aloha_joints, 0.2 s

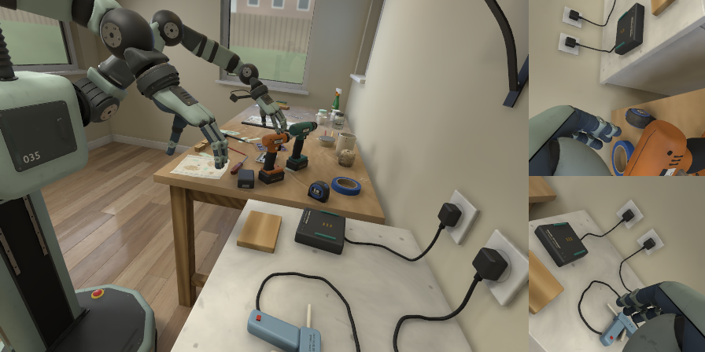R joints 152 9 56 99 57 -20 -1, 505 -37 238, 0 0 -100, 100 0 0, 81, tips 13 -10 103, 18 89 104, 3 90 105, -11 90 102. L joints 146 22 -39 78 -45 -26 -55, 561 469 166, 22 28 -94, -77 63 1, 76, tips 13 6 105, 17 -81 107, 3 -85 105, -10 -85 102. Torso joints 657. Camera 691 -425 416, -14 89 -44, 97 20 10
[2.541, 0.390, -0.674, 1.363, -0.782, -0.455, -0.959, 0.94, 0.013, 0.006, 0.105, 0.017, -0.081, 0.107, 0.003, -0.085, 0.105, -0.010, -0.085, 0.102, 2.661, 0.154, 0.971, 1.728, 0.988, -0.354, -0.026, 1.00, 0.013, -0.010, 0.103, 0.018, 0.089, 0.104, 0.003, 0.090, 0.105, -0.011, 0.090, 0.102, 0.657]

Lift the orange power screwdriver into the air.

[2.524, 0.405, -0.664, 1.333, -0.781, -0.457, -0.958, 0.95, 0.013, 0.006, 0.104, 0.017, -0.084, 0.105, 0.003, -0.085, 0.105, -0.010, -0.085, 0.102, 2.663, 0.158, 0.971, 1.732, 0.988, -0.354, -0.026, 1.00, 0.013, -0.010, 0.103, 0.018, 0.089, 0.104, 0.003, 0.090, 0.105, -0.011, 0.090, 0.102, 0.658]
